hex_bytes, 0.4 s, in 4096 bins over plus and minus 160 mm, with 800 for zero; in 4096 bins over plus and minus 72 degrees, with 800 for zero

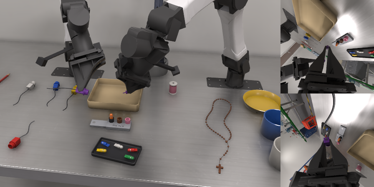R -170 469 729, 32 70 -64, -8 69 72, 15. L -26 489 754, -59 78 21, 17 37 -91, 9. Camera 1393, 0 55 83, 100 -1 0

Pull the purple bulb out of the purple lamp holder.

8A98017CE80687180AD448BF7D57DC8038607C5ED7
